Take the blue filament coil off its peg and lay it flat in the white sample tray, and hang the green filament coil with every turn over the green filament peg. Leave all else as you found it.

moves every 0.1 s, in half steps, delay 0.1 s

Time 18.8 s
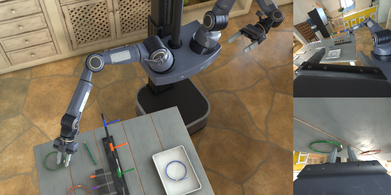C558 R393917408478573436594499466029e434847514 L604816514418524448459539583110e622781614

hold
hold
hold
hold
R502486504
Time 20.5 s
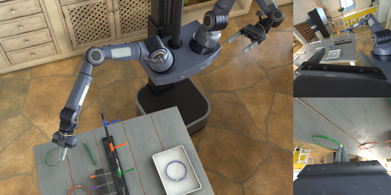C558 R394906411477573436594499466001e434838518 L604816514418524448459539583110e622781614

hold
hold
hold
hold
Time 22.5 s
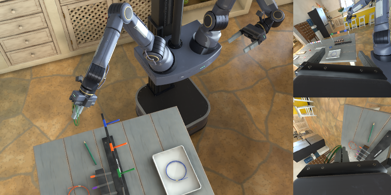C558 R419844436453570447560570539002e472785539 L604816515418524448459539583110e622781614

R548466508518486518500
R548462508518486518500
R568460507522482524500
R596458499530474530500
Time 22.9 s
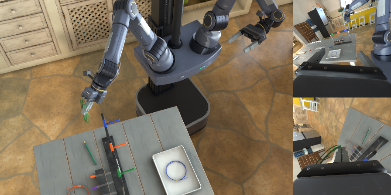C558 R431836437449571451544570556002e475783542 L604816515418524448459539583110e622781614

R610466487536472532500
R614478477538472532500
R612494465540472532500
R610510457542472530500
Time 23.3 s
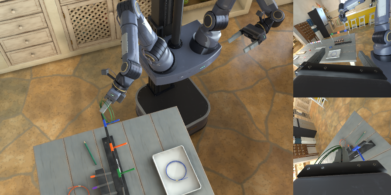C558 R454830434442570458515560579002e482781537 L604816515418524448459539583110e622781614

R603526447542472528500
R593538439542470526500
R577552431542472522500
R567564427540474520500
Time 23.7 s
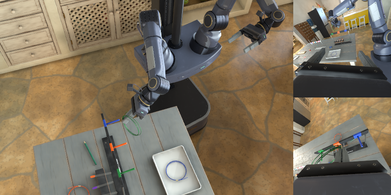C558 R477836423435569467485531594002e506781519 L604816515418524448459539582110e622781614

R555574421534478516500
R543580416526482512500e563578401
R519576422514488506500e543576414
R499564430506494502500
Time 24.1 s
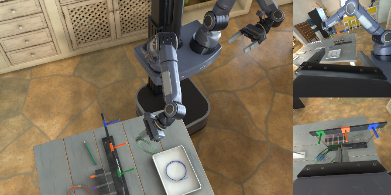C558 R490852406432569475468503595002e522795497 L604816515418524448459539582110e622781614

R473542446
R452526460
R442514469
R440512477
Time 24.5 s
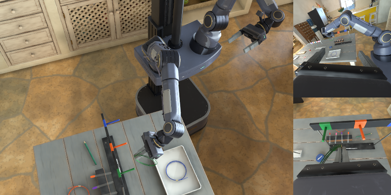C558 R486864394432569476466499594002e523807485 L604816515418524448459539583110e622781614

R452514484
R464520488
R480520492
R488516498
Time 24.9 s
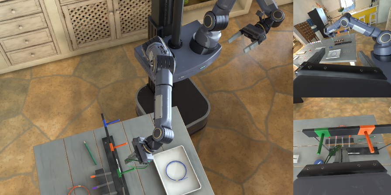C558 R476869391432569476466499594002e518811481 L604816515418524448459539583110e622781614

R494506498
R496498500
hold
hold
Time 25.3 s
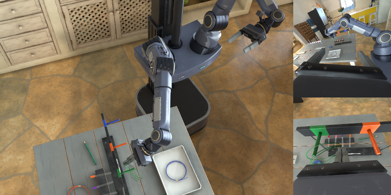C558 R475872390432569475466500594002e518812481 L604816515418524448459539583110e622781614

hold
hold
hold
hold
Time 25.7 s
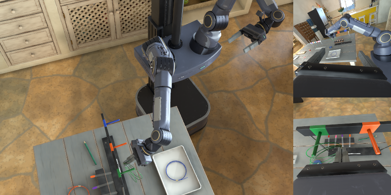C558 R475872391432569475466500594002e518812481 L604816515418524448459539583110e622781614

R496492498498500502500
hold
R496494500
hold
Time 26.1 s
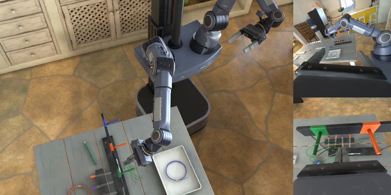C558 R475873390431569475466499594002e518812481 L604816515418524448459539583110e622781614

hold
hold
hold
hold
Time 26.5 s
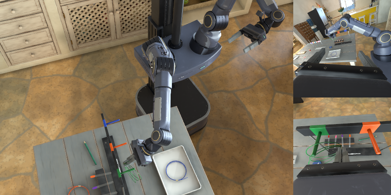C558 R475873390431569475466499594002e518812481 L604816515418524448459539583110e622781614

hold
hold
hold
hold
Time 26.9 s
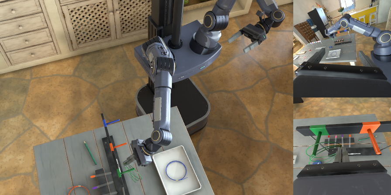C558 R475873390431569475466499594002e518812481 L604816515418524448459539583110e622781614

hold
hold
hold
hold
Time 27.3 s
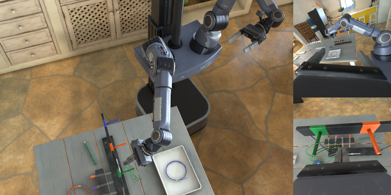C558 R475873390431569475466499594002e518812481 L604816515418524448459539583110e622781614

hold
hold
hold
hold
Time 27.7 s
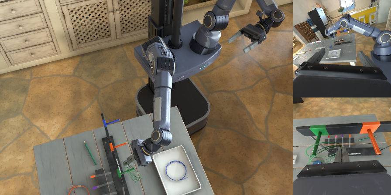C558 R475873390431569475466499594002e518812481 L604816515418524448459539583110e622781614

hold
hold
hold
hold
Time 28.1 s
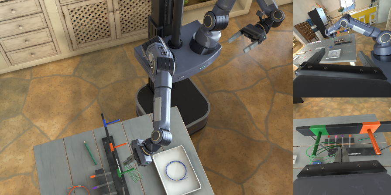C558 R475873390431568475466499594002e518812481 L604816515418524448459539583110e622781614

hold
hold
hold
hold
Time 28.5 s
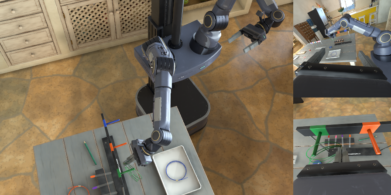C558 R475872390431569475466500594002e518812481 L604816515418524448459539583110e622781614

hold
hold
hold
hold
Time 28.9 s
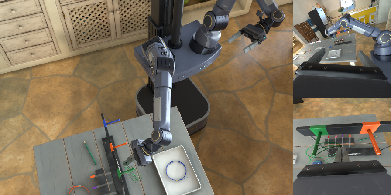C558 R475873390431569475466500594002e518812481 L604816515418524448459539583110e622781614

hold
hold
hold
hold
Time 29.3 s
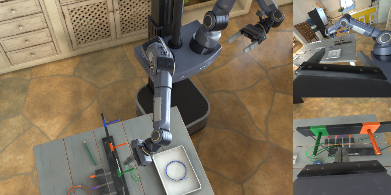C558 R475872390431568475466500594002e518812481 L604816515418524448459539583110e622781614

hold
hold
hold
hold
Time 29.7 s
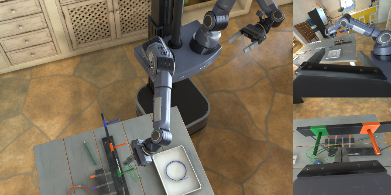C558 R475872390431568475466500594002e518812481 L604816515418524448459539583110e622781614

hold
hold
hold
hold
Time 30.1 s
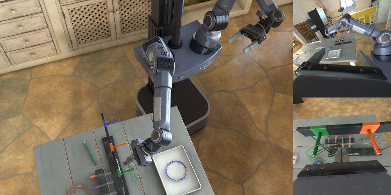C558 R475872390431568475466500594002e518812481 L604816515418524448459539583110e622781614

hold
hold
hold
hold
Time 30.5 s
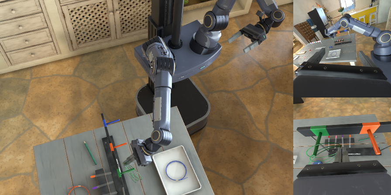C558 R475872390431568475466500594002e518812481 L604816515418524448459539583110e622781614

hold
hold
hold
hold
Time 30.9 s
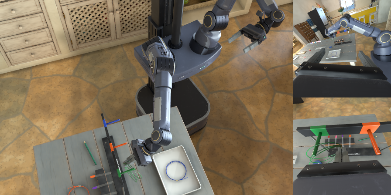C558 R475872390431568475466500594002e518812481 L604816515418524448459539583110e622781614

hold
hold
hold
hold
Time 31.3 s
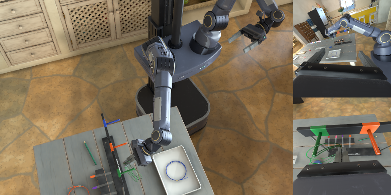C558 R475872390431568475466500594002e518812481 L604816515418524448459539583110e622781614

hold
hold
hold
hold
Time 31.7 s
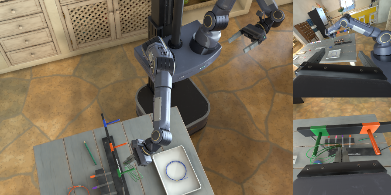C558 R475872390431568475466500594002e518812481 L604816515418524448459539583110e622781614

hold
hold
hold
hold
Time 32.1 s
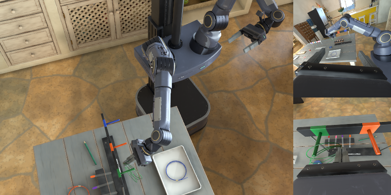C558 R475872390431568475466500594002e518812481 L604816515418524448459539583110e622781614

hold
hold
hold
hold
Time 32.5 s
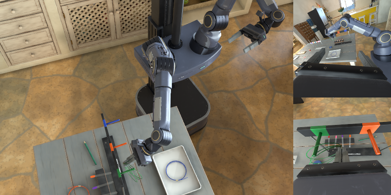C558 R475872390431568475466500594002e518812481 L604816515418524448459539583110e622781614

hold
hold
hold
hold
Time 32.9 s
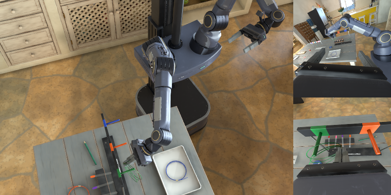C558 R475872390431568475466500594002e518812481 L604816515418524448459539583110e622781614

hold
hold
hold
hold
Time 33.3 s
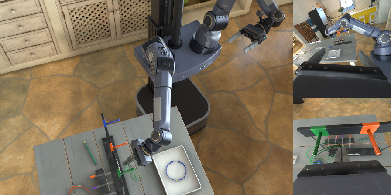C558 R475872390431568475466500594002e518812481 L604816515418524448459539583110e622781614

hold
hold
hold
hold
